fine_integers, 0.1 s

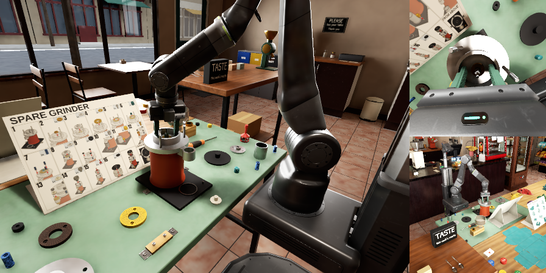R 475 153 185, 12 -7 -99, -50 -87 0, 51. Base. Camera -53 606 515, 56 -71 -43, -77 -64 5
47460,15253,18484,29956,-8007,2030,5074,0,0,0

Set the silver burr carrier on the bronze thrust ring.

47482,15197,19521,29955,-8010,2022,5074,-17,-5,3
